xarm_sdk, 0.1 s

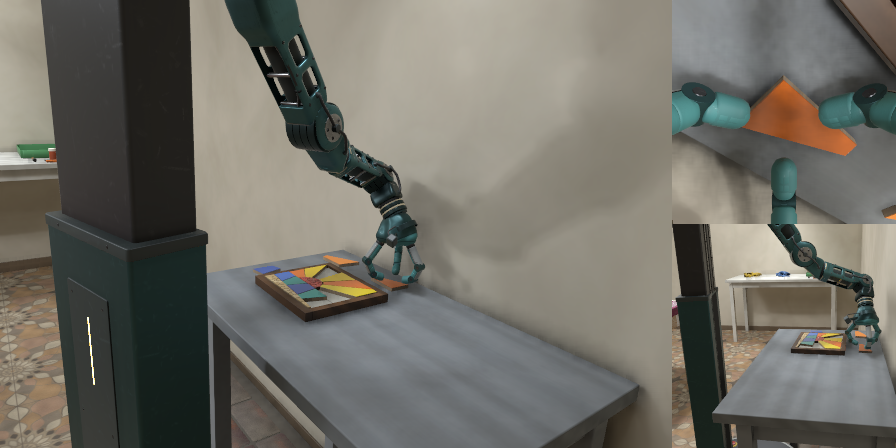R 501 -44 820, 0 0 -100, 7 100 0, 49, tips 0 -33 137, 28 16 137, -28 16 137. Base. Camera -434 -632 1230, 75 62 -25, 64 -76 4
arm.set_servo_cartesian([500.7, -44.4, 819.9, -180.0, -0.1, 176.2])
arm.set_gripper_position(279)
arm.move_thumb(0.0, -32.5, 136.8)
arm.move_index(28.4, 16.4, 136.6)
arm.move_middle(-27.9, 16.1, 136.7)
base.move(0.0, 0.0, 0.0)

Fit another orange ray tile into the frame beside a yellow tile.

arm.set_servo_cartesian([499.5, -43.6, 815.8, -179.8, 0.0, 176.3])
arm.set_gripper_position(280)
arm.move_thumb(0.0, -32.5, 136.7)
arm.move_index(28.6, 16.4, 136.5)
arm.move_middle(-27.5, 15.8, 136.5)
base.move(-0.1, 0.0, 0.0)
